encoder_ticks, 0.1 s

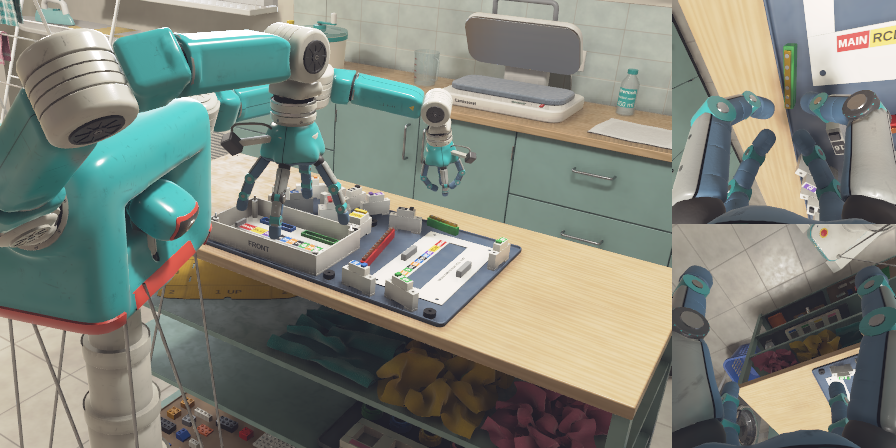R joints 128 58 -95 102 -51 87 155, 392 -150 367, 0 0 -100, 0 100 0, 126, tips 0 -73 123, 72 0 123, 0 72 123, -72 0 123. L joints 69 78 -76 58 -92 72 -77, 526 646 131, 13 24 -96, 27 -94 -19, 32, tips 0 26 122, 19 0 121, 0 -19 121, -19 0 121. Torso joints 449. Base. Camera 668 -1030 756, -22 89 -40, 97 25 4
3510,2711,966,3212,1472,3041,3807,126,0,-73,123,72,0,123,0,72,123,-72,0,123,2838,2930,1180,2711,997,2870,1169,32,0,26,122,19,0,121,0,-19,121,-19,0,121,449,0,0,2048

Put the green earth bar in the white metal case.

3509,2711,966,3212,1472,3041,3807,126,0,-73,123,72,0,123,0,72,123,-72,0,123,2811,2904,1177,2644,993,2829,1139,13,0,12,118,5,0,115,0,-5,115,-5,0,115,449,0,0,2048
